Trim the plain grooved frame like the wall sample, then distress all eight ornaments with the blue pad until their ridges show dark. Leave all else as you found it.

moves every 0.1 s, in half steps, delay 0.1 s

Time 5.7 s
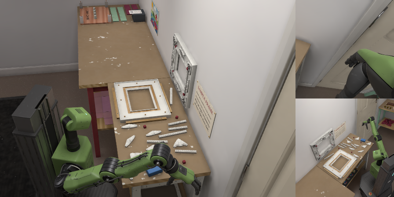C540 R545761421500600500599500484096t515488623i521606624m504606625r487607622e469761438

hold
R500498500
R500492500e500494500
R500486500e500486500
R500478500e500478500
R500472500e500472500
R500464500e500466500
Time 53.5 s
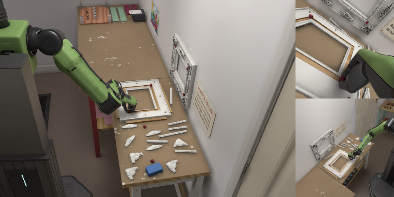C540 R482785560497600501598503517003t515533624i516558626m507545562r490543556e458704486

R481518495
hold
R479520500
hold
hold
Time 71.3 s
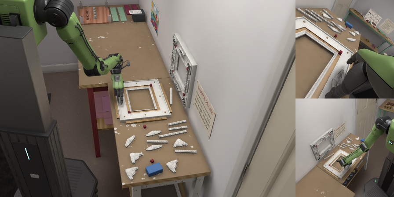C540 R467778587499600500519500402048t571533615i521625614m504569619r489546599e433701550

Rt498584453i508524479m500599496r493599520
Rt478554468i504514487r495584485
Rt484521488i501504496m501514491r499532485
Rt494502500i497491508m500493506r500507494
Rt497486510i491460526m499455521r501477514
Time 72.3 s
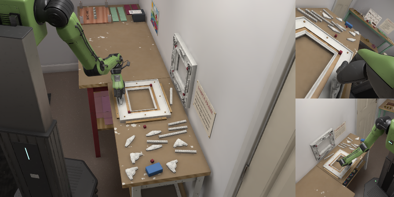C540 R467778587499600500519500402000t529551584i517553626m506544581r490540572e433701550

Rt494494498i500496499m501499494
R486512518t499498499i500496499m501500495r500500498
R488518519503500497500t498498499i500496499
R489526521t499499499
R488528516t498499499
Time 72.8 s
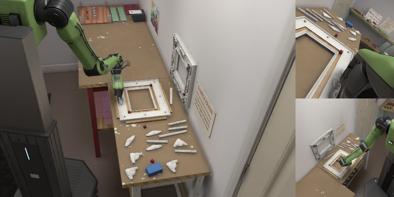C540 R467780587500600501519501402000t522545581i517548625m507543574r490540566e433701550

R488526516
R487524515
R488526516501500499500
R488530519
R489530526i499505502
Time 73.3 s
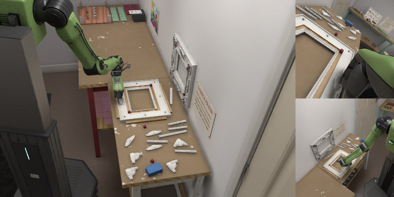C540 R467782585500600500517500401000t521544580i519539621m507543574r490540566e433700551

R489528532
R490524539506496500500i498511505
hold
Ri496522509
Ri496524509
Ri495527510
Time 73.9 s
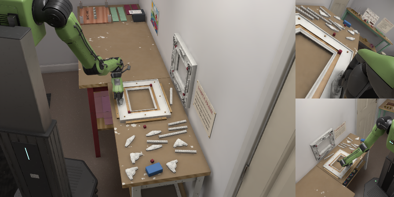C540 R467783583500600498516498401000t521542581i520533618m507543574r490540566e433700552

R490518545i495529510
R489500532503496497500i495530510
R488484519499498496500i494532510
R488484511496500496500i495528507
R490494512i499505501
Ri501493499
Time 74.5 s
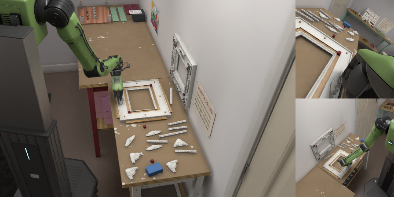C540 R467779584502600498516498401000t521544580i515562628m507543574r490540566e433702548

Ri501491498
Ri501492498
Rt500501508i500503501
Rt497492529i498524503
Rt495468543i498543501
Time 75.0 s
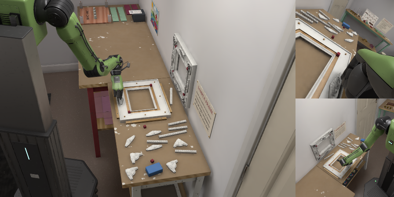C540 R467779583502600497516497401000t521544584i516554626m507543574r490540566e433701548

Rt494449535i499546497
Rt497453517i501532495
Rt499470500
Rt500487497
hold
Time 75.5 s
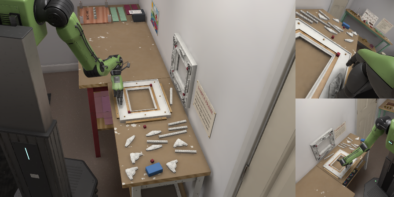C540 R467779583502600497516497401068t516491624i515605624m507543574r490540566e433701548

R487510515499498499500t499507501i499496501
R488500516499496499500t499517502i499489502
R492490518500494497500t500516501i500488501
R509482519503490494500t500511500i500486501
R526478514505486493500t500509500i500489500
